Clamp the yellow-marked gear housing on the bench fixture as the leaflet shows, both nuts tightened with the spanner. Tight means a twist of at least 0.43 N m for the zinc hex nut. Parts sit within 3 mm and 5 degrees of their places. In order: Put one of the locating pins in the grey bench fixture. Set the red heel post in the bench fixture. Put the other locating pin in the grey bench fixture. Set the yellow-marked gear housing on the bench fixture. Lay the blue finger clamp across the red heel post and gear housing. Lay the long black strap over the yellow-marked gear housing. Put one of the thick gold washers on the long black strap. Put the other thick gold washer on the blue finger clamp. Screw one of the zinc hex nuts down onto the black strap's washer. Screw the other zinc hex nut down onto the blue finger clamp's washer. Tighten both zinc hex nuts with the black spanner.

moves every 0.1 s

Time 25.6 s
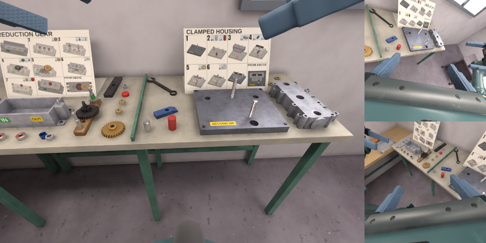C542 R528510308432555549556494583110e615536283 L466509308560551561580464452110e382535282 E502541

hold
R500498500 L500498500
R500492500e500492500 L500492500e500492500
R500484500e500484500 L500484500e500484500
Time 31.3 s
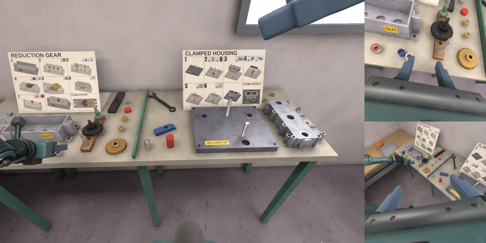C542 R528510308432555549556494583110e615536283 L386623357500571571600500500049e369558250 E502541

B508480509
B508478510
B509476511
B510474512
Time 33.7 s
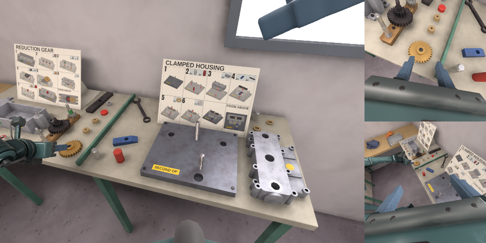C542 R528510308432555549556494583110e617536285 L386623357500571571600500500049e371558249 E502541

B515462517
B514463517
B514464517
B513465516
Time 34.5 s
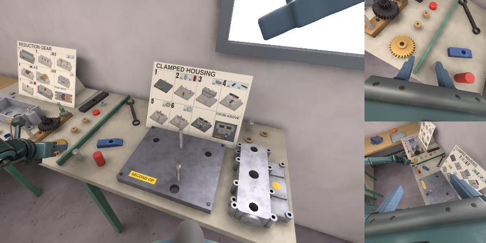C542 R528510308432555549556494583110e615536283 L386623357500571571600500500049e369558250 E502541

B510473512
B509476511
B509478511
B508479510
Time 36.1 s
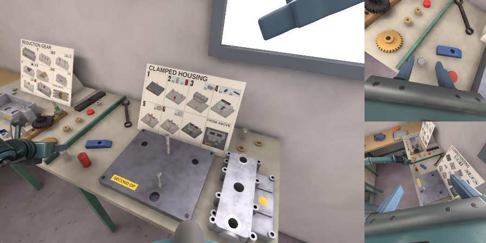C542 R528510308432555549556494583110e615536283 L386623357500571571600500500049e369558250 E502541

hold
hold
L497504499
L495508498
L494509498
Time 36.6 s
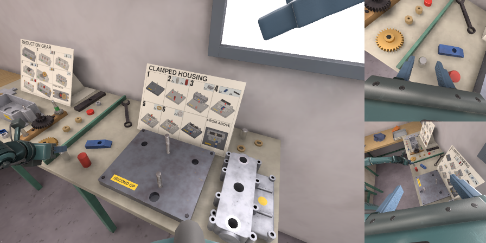C542 R528510308432555549556494583110e615536283 L385625356500571571600500500049e369559249 E502541

L494508499
hold
L499502499
L500500500
hold
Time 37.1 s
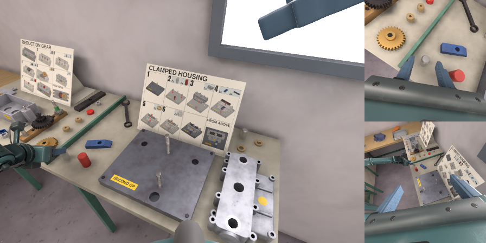C542 R528510308432555549556494583110e615536283 L383627356500571571600500500049e369559249 E502541

hold
hold
L501505505
L502510510
L502514512
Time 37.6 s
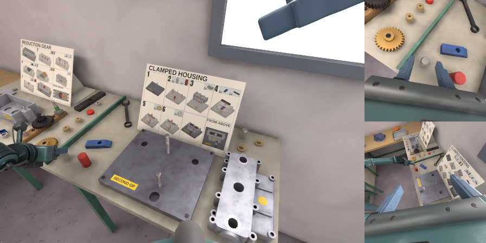C542 R528510308432555549556494583110e615536283 L384629358500571571600500500049e370562251 E502541

L501515510500499500500
L500515506
L500512503
L500507502
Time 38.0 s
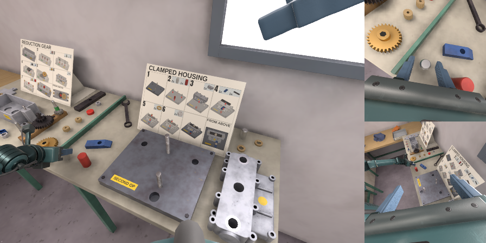C542 R528510308432555549556494583110e615536283 L384635361500571571600500500049e373567254 E502541

hold
L500500500
hold
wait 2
L500500500500500500460
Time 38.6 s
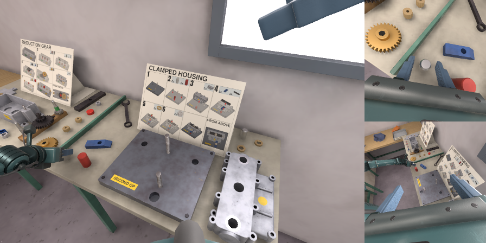C542 R528510308432555549556494583110e615536283 L384635362500571571600500500048e373568254 E502541

L500500500500500500460
L500500500500500500460
L500500500500500500465
hold
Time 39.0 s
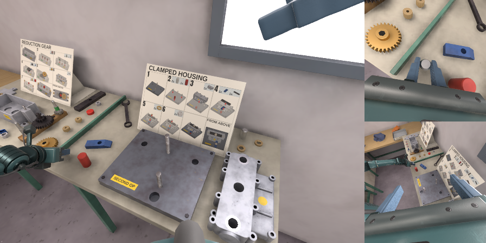C542 R528510308432555549556494583110e615536283 L384635362500571571600500500024e373568254 E502541

hold
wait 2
L502488500
L507477501500501500500
L524475505500505500500
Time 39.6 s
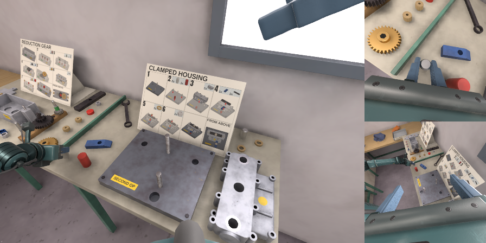C542 R528510308432555549556494583110e615536283 L385631362500571571600500500024e372566254 E502541

L543482508500508500500
L555488510501509500500
L557491510501509500500
L558492510500510500500e512513519
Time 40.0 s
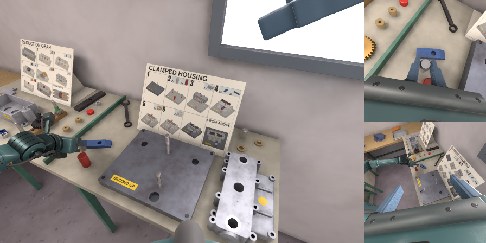C542 R528510308432555549556494583110e615536283 L406625365508571570599501488024e375570258 E502541

L558492509500510500500
L558492508501510500500
L557494506501509499500
L559494505500509499500
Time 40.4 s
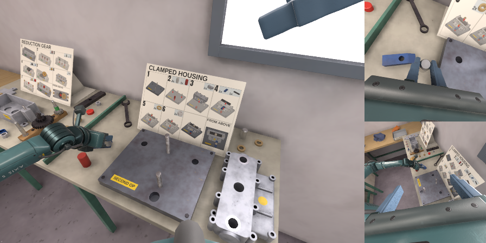C542 R528510308432555549556494583110e615536283 L428623368517570569597501475024e382576267 E502541

L557495505500509500500
L557495505500509500500
L551496505500508500500e524509522
L538504505500505500500e520507517
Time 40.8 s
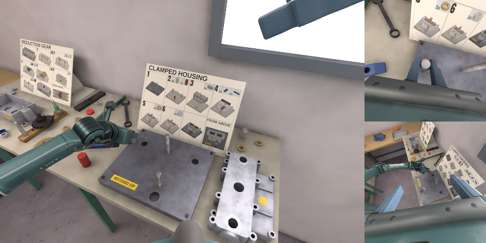C542 R528510308432555549556494583110e615536283 L454621371527571565592500462024e393582276 E502541

L522511506501503500500
L509510504
L502503501
hold
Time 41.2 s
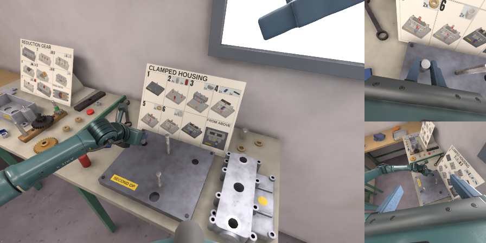C542 R528510308432555549556494583110e615536283 L461624373529570565591501459024e397584279 E502541

hold
L501505503499500500500
L502510506
L502510505
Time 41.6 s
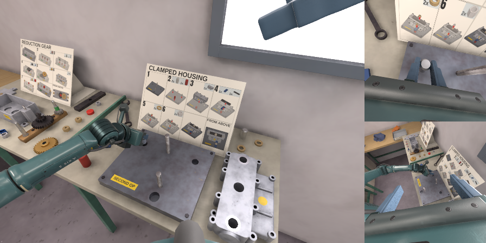C542 R528510308432555549556494583110e615536283 L461626374529571564591500459024e398584280 E502541

L501509502
L500511500
L499513500
L500512500
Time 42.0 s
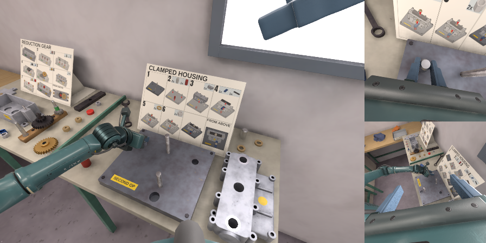C542 R528510308432555549556494583110e615536283 L461631375529571565591500459024e400586280 E502541

L500509499
L500504499
L500501500
hold
hold
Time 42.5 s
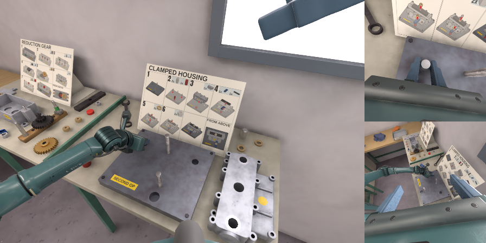C542 R528510308432555549556494583110e615536283 L461634375529571564591500459024e400587280 E502541

R503510507500501500460 L500500500500500500532
R507521514499503500460
R512533522498505499460
R515540527498506499460 L500498499
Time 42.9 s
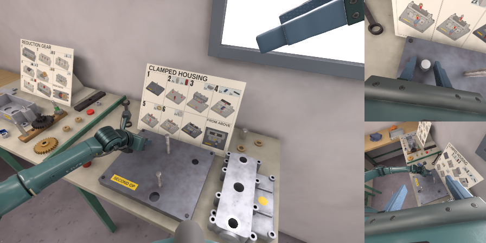C542 R531518314435556551559495581086e618542280 L461634375529571565591500459045e400587280 E502541

R515544530498506499463 L499489498
R516546531498506499500 L496480495
R516545531498506499500 L484477490499498500500
R516544530498506499500 L470481484499496500500
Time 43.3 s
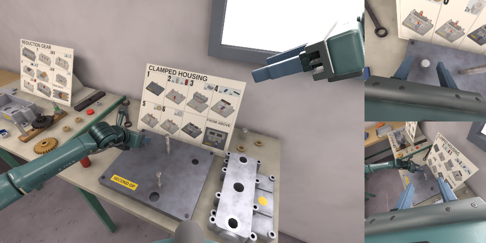C542 R538537327440558555566496575050e623553272 L458627372528571564592500460056e396584278 E502541

R516545530498507499500 L458489481498495501500
R516546530498507499500 L452497479498494501500
R516545530498507499500 L451501479498494501500
R516544530498506499500 L451501478498494501500e471476472
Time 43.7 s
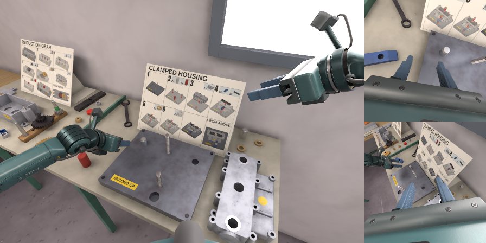C542 R545557340446561558572498569049e624560266 L439624363522573565595501468056e383578267 E502541

R515545530497506499500 L450500478498494500500
R515545531498507499500 L450501478498494500500
R515545530498507499500 L452502479498494501500
R516545530498507499500 L455501480498495501500
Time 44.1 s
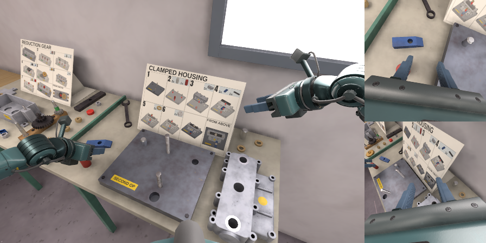C542 R551576353453564561579499562049e622567265 L418625354515575565597500477056e373566255 E502541

R516545530498506499500 L464500484498496501500
R517545531498507499500 L474501489498497500500
R517545531498507498500 L488501495499498500500
R516545530498506499500 L496501498
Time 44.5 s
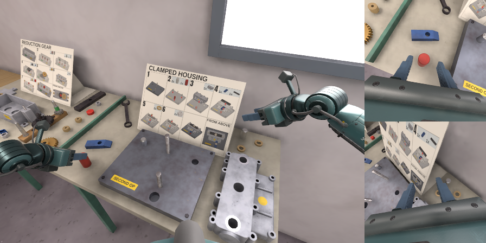C542 R559596366460566563584500554049e618574268 L406625349512576564598500481056e369559250 E502541

R515545530498506499500 L500500500
R515544530498507499500
R515543530498507499500
R514540529498506499500
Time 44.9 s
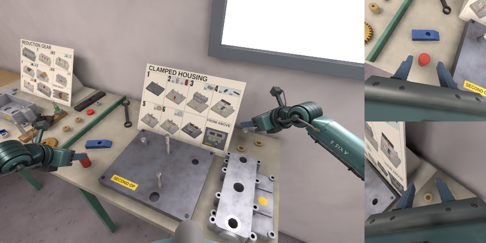C542 R565615378466569564589500546049e610580273 L406625349512576564598501481056e369559250 E502541

R512531523499505499500
R508521516499504499500
R504511508
hold
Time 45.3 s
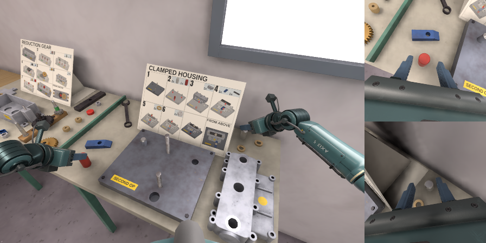C542 R569626385471571564591500542049e604582278 L406625349512576564598501481056e369559250 E502541

R500499501
hold
L500501501
L501507505
L501513509
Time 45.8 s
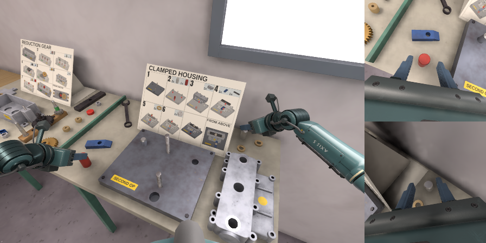C542 R569625386471571564591500541049e604582278 L407626350512576564598500481056e370560251 E502541

R500500500 L501518511499499500500
L501519510
L501517507
L501514504
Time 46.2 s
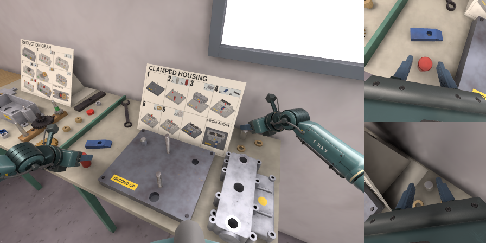C542 R569625386471571564591500541049e604582278 L407633354511577563598500482056e373567254 E502541

L500508501
L500503500
hold
hold
L500500500500500500460
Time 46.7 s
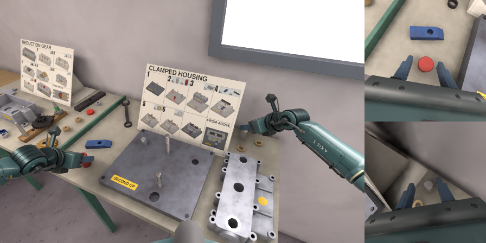C542 R569625386471571564591500541049e604582278 L407635354511577563598500482056e374568254 E502541

L500500500500500500460
L500500500500500500460
L500500500500500500460
L500500500500500500463
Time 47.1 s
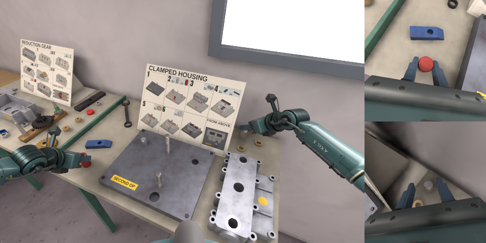C542 R569625386471571564591500541049e604582278 L407635354511577563598500482032e374568254 E502541

hold
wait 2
L501489500
L504479498500501500500
L517473492501505500500
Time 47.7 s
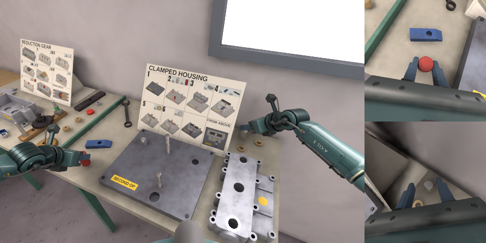C542 R569625386471571564591500541049e604582278 L408631354511577563598500482031e373566254 E502541

L531476483501510500500
L541481477500513500500
L545487475500514499500e498493499
L548493474500515499500e499498500
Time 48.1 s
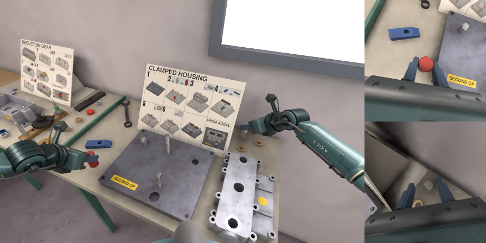C542 R569625386471571564591500541049e604582278 L424624345522577560594500465031e371562252 E502541

L547495475501515500500e501503502
L548496474500515500500
L548495474500515500500
L547495474500515500500
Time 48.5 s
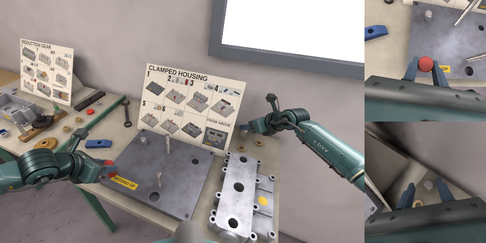C542 R569625386471571564591500541049e604582278 L444622334534577554584501446031e372565254 E502541

L547496474501515500500
L547496473500515499500
L547496473500515499500
L545496475500515500500
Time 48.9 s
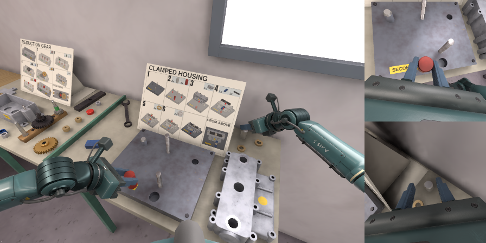C542 R569625386471571564591500541049e604582278 L464621323545577545570501429031e376572258 E502541

L540499478500513500500e515517514
L530505485500509499500e514514511
L517511494500504499500e510512505
L508509498e506508502
